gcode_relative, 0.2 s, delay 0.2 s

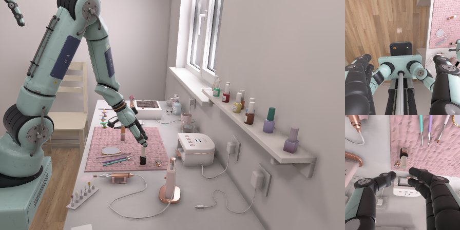R 289 -610 125, 6 -54 -84, 100 10 0, 30, tips 0 -27 177, 15 25 178, -15 25 178. L 366 -44 587, 0 0 -100, 0 -100 0, 152, tips 0 92 177, 15 -91 178, -15 -91 178. Camera -835 -503 629, 93 -19 -32, -18 -98 7

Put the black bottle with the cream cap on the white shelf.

T1 G91 G1 X0.7 Y0.7 Z-12.9
